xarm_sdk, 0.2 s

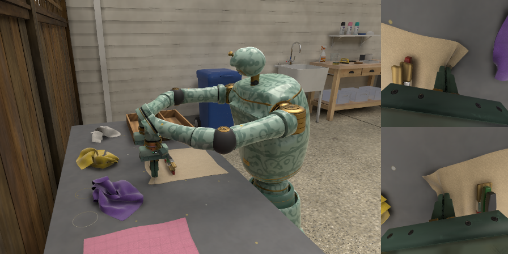R 638 -90 13, 1 1 -100, -100 1 -1, 2. L 640 78 13, 1 0 -100, 100 -1 1, 2. Base. Camera 821 1053 563, -31 -89 -33, -94 33 0
right.set_servo_cartesian([638.1, -90.4, 13.5, -179.5, 0.6, -90.3])
right.set_gripper_position(16)
left.set_servo_cartesian([640.3, 77.6, 13.4, 179.5, 0.2, 89.6])
left.set_gripper_position(16)
base.move(0.0, 0.0, 0.0)

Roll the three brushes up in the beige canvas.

right.set_servo_cartesian([634.7, -90.8, 15.7, -177.7, 0.0, -89.8])
right.set_gripper_position(22)
left.set_servo_cartesian([636.5, 78.5, 16.1, 177.7, 0.2, 89.3])
left.set_gripper_position(23)
base.move(0.0, -0.1, 0.0)
